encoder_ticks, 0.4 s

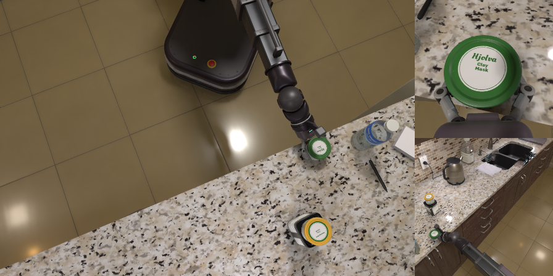R joints -41 86 82 27 -34 149, 629 568 930, 46 73 -50, 85 -53 0, 61. Torso joints 528. Camera 945 330 2020, -20 -8 -98, -38 92 0
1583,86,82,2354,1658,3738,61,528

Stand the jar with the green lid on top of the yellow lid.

1582,86,82,2354,1658,3738,53,528
